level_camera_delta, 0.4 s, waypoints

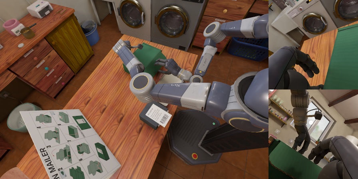R 87 652 524, -68 52 51, -42 -85 31, 43, tips 15 15 124, 24 73 125, 6 72 125, -10 40 66, -21 39 59. L -104 649 663, 0 98 17, 2 17 -98, 23, tips 19 -26 126, 23 -63 125, 7 -64 125, -10 -40 66, -22 -39 60. Base. Camera 1550, -9 87 49, 99 10 0

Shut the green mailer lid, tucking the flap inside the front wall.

R502515499502500502492t500507501i500498500m500500500r500500500l500500500 L500501500500500500496t498497499i500500500r500500499l500500500 B500500500
